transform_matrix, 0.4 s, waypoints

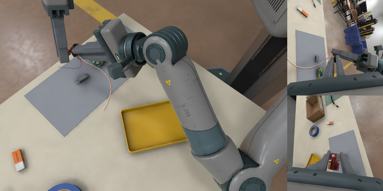R 758 113 162, 9 52 -85, 32 -82 -47, 39. L 702 137 197, 73 -45 -51, 36 -38 85, 8. Camera 603 511 657, -9 -44 -89, -99 14 3
right matrix: 0.943 0.320 0.086 0.758 0.232 -0.823 0.518 0.113 0.237 -0.469 -0.851 0.162; gripper: 0.039
left matrix: 0.577 0.356 0.735 0.702 0.807 -0.384 -0.448 0.137 0.122 0.852 -0.509 0.197; gripper: 0.008

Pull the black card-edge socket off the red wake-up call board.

right matrix: 0.943 0.320 0.087 0.758 0.232 -0.824 0.518 0.113 0.237 -0.468 -0.851 0.163; gripper: 0.000
left matrix: 0.577 0.357 0.735 0.695 0.807 -0.385 -0.447 0.153 0.123 0.851 -0.510 0.206; gripper: 0.000
